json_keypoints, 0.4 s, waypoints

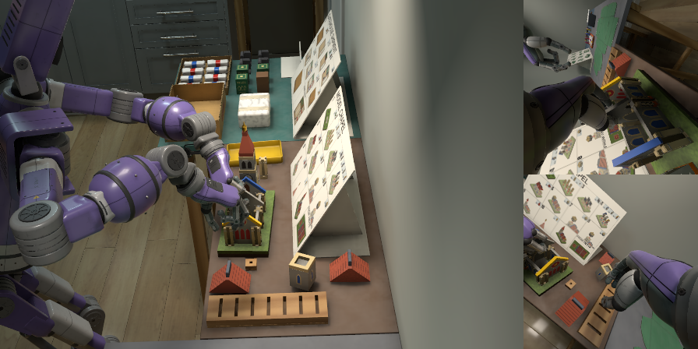R 357 -434 211, 0 0 -100, 94 -34 0, 26, tips 15 26 124, 23 67 126, 6 67 125, -10 40 66. L 490 -255 113, 54 -35 -77, 55 84 1, 1, tips 16 -38 124, 23 -54 125, 9 -54 125, -9 -34 65. Base. Camera -103 -1550 1166, 37 74 -57, 87 -49 -7
{"right": {"points": [356.4, -434.2, 330.9, 334.9, -426.0, 210.9, 378.2, -441.8, 210.9], "thumb": [15.0, 26.1, 124.3], "index": [23.3, 67.0, 125.8], "middle": [6.4, 67.2, 125.1], "ring": [-9.8, 40.3, 66.1]}, "left": {"points": [424.9, -212.5, 205.3, 495.4, -245.8, 113.5, 483.9, -263.3, 113.4], "thumb": [15.6, -38.0, 124.0], "index": [23.4, -53.9, 125.4], "middle": [9.4, -53.9, 124.8], "ring": [-9.5, -34.1, 65.3]}, "base": [0.0, 0.0, 0.000]}

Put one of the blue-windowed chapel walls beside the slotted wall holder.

{"right": {"points": [423.3, -316.3, 310.4, 403.2, -305.4, 190.5, 443.9, -326.0, 190.4], "thumb": [15.2, 25.9, 124.3], "middle": [6.5, 67.0, 125.8]}, "left": {"points": [464.3, -204.4, 349.2, 534.5, -238.0, 257.3, 523.5, -254.7, 257.2], "thumb": [18.8, -65.5, 111.2], "index": [21.1, -40.8, 119.3], "middle": [5.6, -41.1, 117.9], "ring": [-9.5, -34.1, 65.4]}}
